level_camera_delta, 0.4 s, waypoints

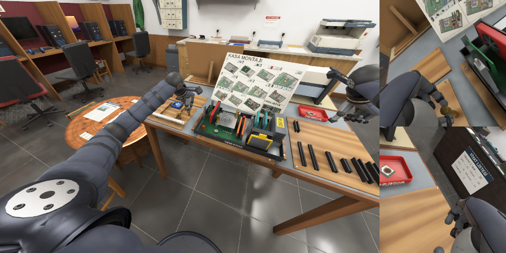R 613 340 394, -1 100 0, 99 0 14, 25, tips 17 19 106, 16 75 108, 6 44 74, -10 40 66, -21 39 60. L -3 410 588, 0 100 0, -42 0 -91, 5, tips 15 -32 125, 16 -60 126, 7 -44 75, -10 -40 66, -22 -39 60. Base. Camera 1261, 0 68 73, 100 0 0

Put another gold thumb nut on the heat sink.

R500500500500500500501t500500500i500501500m500500500r500500499l500500500 L500496500500500500496t501488496i502512496m500500495r500500495l501500496 B500500500
